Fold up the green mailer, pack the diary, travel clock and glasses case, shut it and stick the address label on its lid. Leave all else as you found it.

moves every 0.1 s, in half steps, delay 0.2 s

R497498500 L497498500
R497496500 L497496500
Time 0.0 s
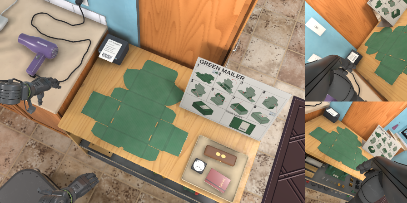C570 R435804273500600500566500575080t513490603i518589604m503590605r489590602l476588586e408765181 L399790360500600500434500425081t513510603i518411604m503410605r489410602l476412586e307746348

R497488500e502488501 L497488500e502490501
R496474499e500476500 L496476499e502476501
R496460499e500462500 L496460499e502462501
R496448499e500452500 L496448499e500454500
R498438499e499446502 L497438500e501448498
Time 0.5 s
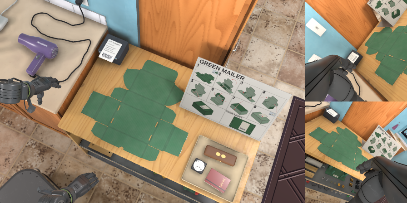C570 R435803273500600500566501575080t513490603i518589604m503590605r489590602l476588586e408763181 L399788360500600500434500425081t513510603i518411604m503410605r489410602l476412586e307745348

R498436499e500444503 L497436500e501446498
R498438499e500444503 L497438500e501446498
R497442500e500444503 L496442499e502448501
R497446500e502446501 L496446499e502448501
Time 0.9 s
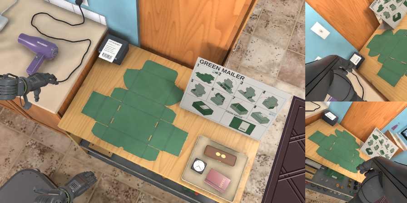C570 R435793273500600500567501575080t513490603i518589604m503590605r489590602l476588586e408754181 L399779360500600500434500425081t513510603i518411604m503410605r489410602l476412586e307736348

R497446500e502446501 L497448500e502448501
R496446499e502446501 L497446500e503448500
R496444499e500446500 L498444499e503448500
R496446499e502446501 L497446498e502448501
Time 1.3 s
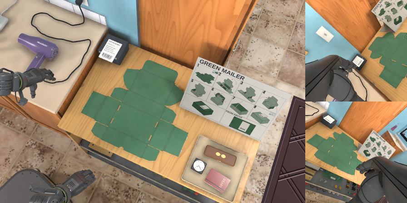C570 R435784273500600500566501575080t513490603i518589604m503590605r489590602l476588586e408745181 L399769360500600500434500425081t513510603i518411604m503410605r489410602l476412586e307727348

R497446500e502446501 L496446499e502446501
R497446500e502446501 L497448500e502446501
R497444500e502444501 L496444502e503446500
R497444500e502444501 L497444500e503446500
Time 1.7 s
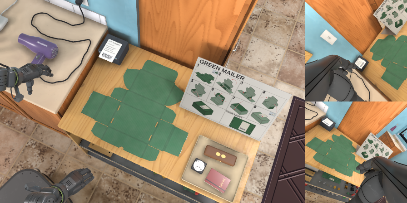C570 R435775273500600500566501575080t513490603i518589604m503590605r489590602l476588586e408736181 L399760360500600500434500425081t513510603i518411604m503410605r489410602l476412586e307718348

R496442499e500444500 L496442499e502446501
R496442499e500444500 L496442499e502446501
R496444499e500444500 L496444499e502446501
R497448500e502446501 L497448500e502446501
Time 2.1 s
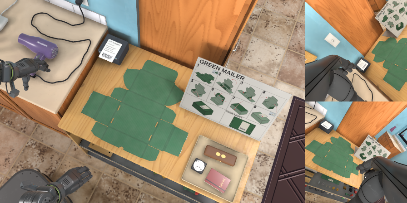C570 R435766273500600500566501575080t513490603i518589604m503590605r489590602l476588586e408727181 L399751360500600500434500425081t513510603i518411604m503410605r489410602l476412586e307709348

R497454500e503448500 L497454500e502448501
R497464500e503458500 L497466500e502456501
Re503474500 L496480499e502474501
L496490499
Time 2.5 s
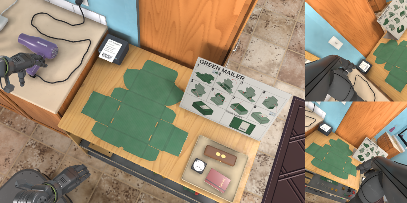C570 R435757273500600500566501575080t513490603i518589604m503590605r489590602l476588586e408718181 L399742360500600500434500425081t513510603i518411604m503410605r489410602l476412586e307700348

hold
hold
R497496498
hold
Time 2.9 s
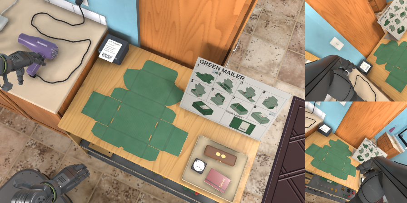C570 R435755274500600500566501575080t513490603i518589604m503590605r489590602l476588586e408714181 L399740360500600500434500425081t513510603i518411604m503410605r489410602l476412586e307696348

hold
B501499500
B503495502
B507488505
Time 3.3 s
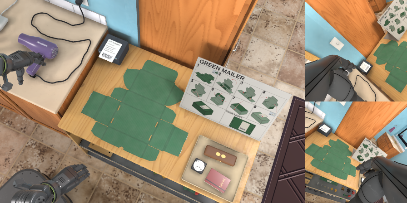C570 R435754273500600500566501575080t513490603i518589604m503590605r489590602l476588586e408715181 L399740360500600500434500425081t513510603i518411604m503410605r489410602l476412586e307696348

B512480509
B518473512
B523466514
B527459517
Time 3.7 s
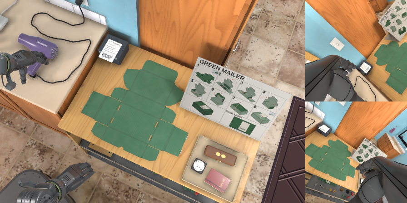C570 R440754275500600499565500576080t513490603i518589604m503590605r489590602l476588586e414715182 L403739360500600500435500424081t513510603i518411604m503410605r489410602l476412586e311696347

B530453520
B533449522
B536445523
B539442524
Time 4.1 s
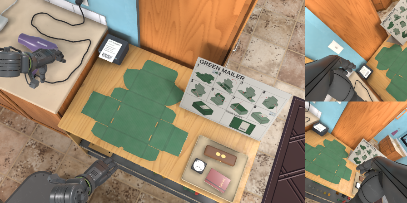C570 R461754278500600499561501579080t513490603i518589604m503590605r489590602l476588586e437715184 L419740362500600500439500421081t513510603i518411604m503410605r489410602l476412586e326696344

B540440526
B541439526
B541438526
B540439526
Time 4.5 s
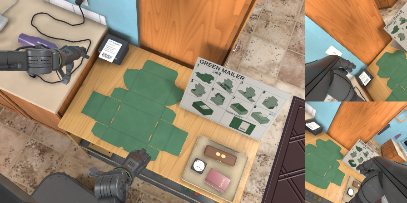C570 R487754285500600499555501583080t513490603i518589604m503590605r489590602l476588586e469715189 L440740366500600500445500417081t513510603i518411604m503410605r489410602l476412586e347696342

B539441526
B537444524
B534448522
R494498501 B531452520
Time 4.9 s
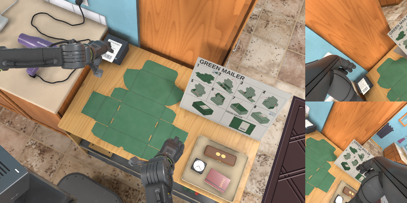C570 R514754294500600500549501587080t513490603i518589604m503590605r489590602l476588586e503715197 L461739371500600500451500413081t513510603i518411604m503410605r489410602l476412586e370696340

B528458518
B524464515
B519471512
B514478509
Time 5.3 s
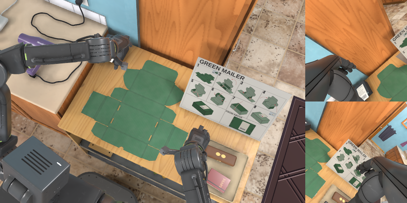C570 R534755303500600499544501590080t513490603i518589604m503590605r489590602l476588586e530714206 L477740376499600500456500410081t513510603i518411604m503410605r489410602l476412586e388696340

B509486506
hold
hold
hold
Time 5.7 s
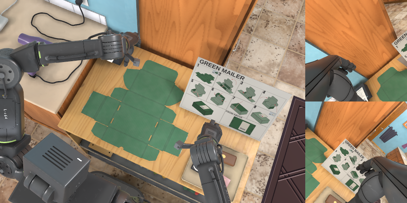C570 R543755307500600499542501591080t513490603i518589604m503590605r489590602l476588586e543714210 L483740379500600500458500409081t513510603i518411604m503410605r489410602l476412586e397696341

hold
Ri499500500m500490501r500495501l500499500
Ri497500500m500463490r500472498l501485506
Ri496500500m501451469r501448478l504459500
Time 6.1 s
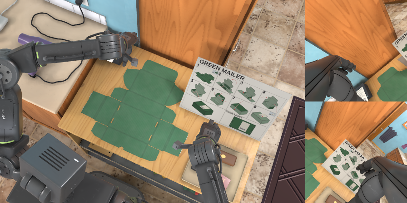C570 R541754307500600500542500591080t513490603i518589604m503589605r489590602l476588586e543714210 L482739379500600500458500409081t513510603i518411604m503410605r489410602l476412586e398696341

Ri496500500m502463462r502454460l506448478
Rm501484471r501475459l504464462
Rm501496488r501494475
Rm500498494l500499483
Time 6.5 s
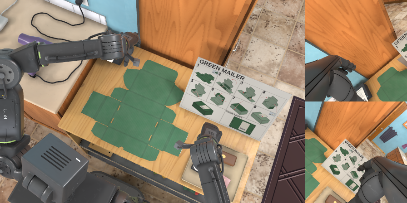C570 R542754307500600499542501591061t513490603i513589604m505539572r491535572l482537576e543715211 L483740379500600500458500409081t513510603i518411604m503410605r489410602l476412586e398696341

Rm500500496r500500496l501500496
Rm500500497l501500498
Rl501500498 Li499500500m500510501r500506501l500501500
Li497500500m500537490r500528499l501515506
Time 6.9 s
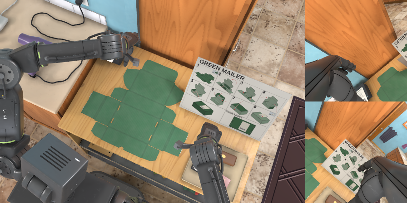C570 R542754307500600499542501591061t513489603i513589604m505537563r492533556l482532552e543715211 L483740379500600500458500409081t513510603i518411604m503410605r489410602l476412586e398696341

Rl500500499 Li496500500m501549469r501552479l504541500
Li496500500m502536462r502547457l506552479
Lm501516471r500526460l504536462
Lm501504488r501505475l501513466
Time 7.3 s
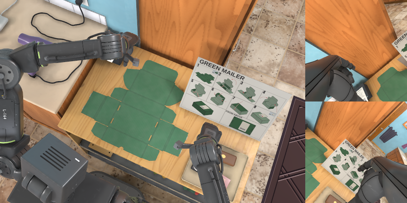C570 R542754307500600499542501591061t513489603i513589604m505536562r492534555l482533550e543715211 L483739379500600500458500409065t513510603i514411604m504455585r491453592l479443590e398696341

Lm500502494l500500483
Lr500499497l500500495
L497500498m500500497r500499498l501500498
L498508499499502502500
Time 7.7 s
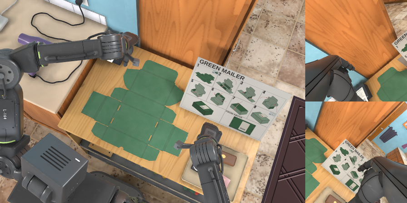C570 R542754307500600499542501591061t513489603i513589604m505536562r492534555l482533550e543715211 L483740379500600500458500409060t513511603i513412604m505463564r492467557l482467552e398696341

L501526498499506504500r500500499
L504548498498510509500e509528527
L505572497499514512500e512544540
L508594493497518513500e513560551
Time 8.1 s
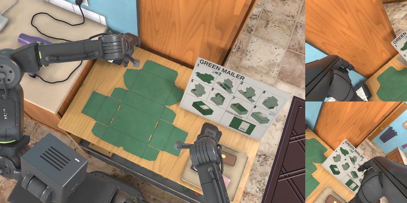C570 R542754307500600500542501591061t513489603i513589604m505536562r492534555l482533550e543715211 L483742379498600500457499410060t513511603i513412604m505463562r491466555l482467550e398697341

L510616490496524515500e515576555
L512634482493528515500e517592562
L512646472493534515500e516610564
L513654462493536512500e513628564
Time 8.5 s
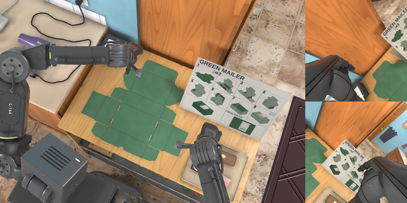C570 R542754307500600499542501591061t513489603i513589604m505536562r492534555l482533550e543715211 L485758378490599499447493415060t513511603i513412604m505463562r491466555l482467550e400705349

L511660450494538508500e510644559
L509660441495538503500e504658549
L506656431494538498500e496672538
Re500500503 L502650423495536493500e488682521
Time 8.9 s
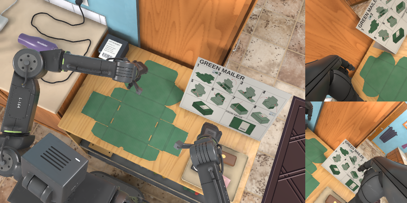C570 R542754307500600500542501591061t513489603i513589604m505536562r492534555l482533550e543715210 L487785371482598498431486429060t513511603i513412604m505463562r491466555l482467550e403725359

L498638419494530488500e478688505
L493626418495524483500e470690486
L486612420498518480500e461686469
L480600425499512479500e453680450
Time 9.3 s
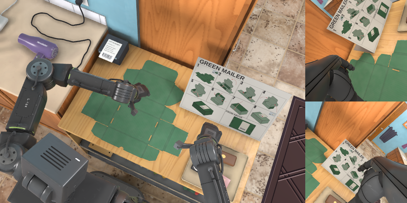C570 R542754307500600500542501591061t513489603i513589604m505536562r492534555l482533550e543715210 L488810359485599498418487445060t513511603i513412604m505463562r491466555l482467550e402755364

L471588434500504477500e445668434
L462576442502496478500e438654420
L454566451504490482500e437638409
L447558461507486485500e434620402
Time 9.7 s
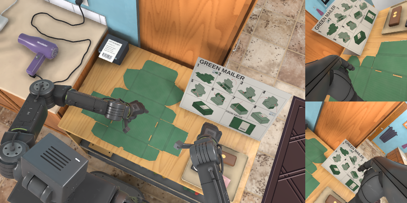C570 R542754307500600500542501591061t513489603i513589604m505536562r492534555l482533550e543715210 L485826347497600498413496450060t513511603i513412604m505463562r491466555l482467550e395785358

L441552468506482489500e434602399
L436544475509480492500e436584401
L435538479508478496500e440566404
L436532485508480499500e445552411
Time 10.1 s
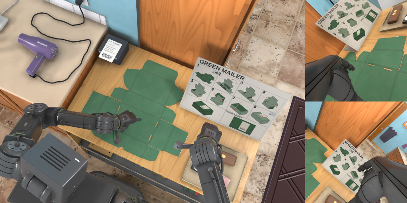C570 R542754307500600500542501591061t513489603i513589604m505536562r492534555l482533550e543715211 L477836340506600501418505443060t513511603i513412604m505463562r491466555l482467550e383807342

L439526487507482501500e451538420
L445522489509484502500e459528432
L453516491506486502500e468520447
L465512496505490504500e478514460
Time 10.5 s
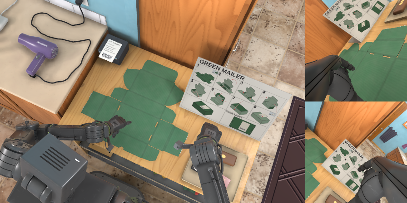C570 R542754307500600499542501591061t513489603i513589604m505536562r492534555l482533550e543715211 L467841338506600506425509435060t513511603i513412604m505463562r491466555l482467550e373817327

L477506497503494502500
hold
hold
hold
